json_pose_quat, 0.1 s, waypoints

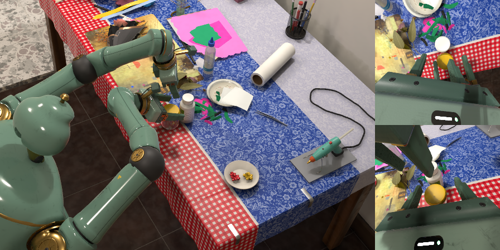R 718 88 849, 87 -4 -50, -4 -100 2, 80. L 741 121 902, 29 -5 -96, -45 -89 -9, 53. Camera 90 -917 2128, 37 54 -75, 86 -50 6
{"right": {"position": [0.718, 0.088, 0.849], "rotation": [0.016, 0.865, -0.012, 0.502], "gripper": 0.080}, "left": {"position": [0.741, 0.121, 0.902], "rotation": [0.010, -0.961, 0.236, -0.146], "gripper": 0.053}}

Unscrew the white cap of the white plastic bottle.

{"right": {"position": [0.724, 0.091, 0.846], "rotation": [0.015, 0.865, -0.010, 0.502], "gripper": 0.078}, "left": {"position": [0.745, 0.118, 0.901], "rotation": [0.010, -0.952, 0.276, -0.136]}}
